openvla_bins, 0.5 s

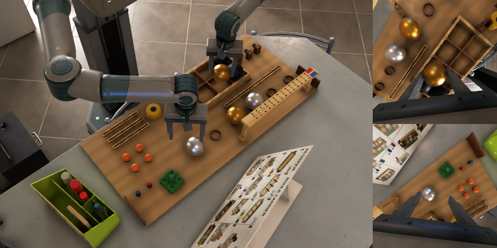R 0 41 1278, 1 53 85, -100 -7 5, 90. L 139 -203 1499, 0 52 85, -100 -7 5, 72. Base. Camera 2181, 0 -53 -85

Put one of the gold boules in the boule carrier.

128 128 128 128 128 128 180 128 130 132 128 128 128 124 128 128 128
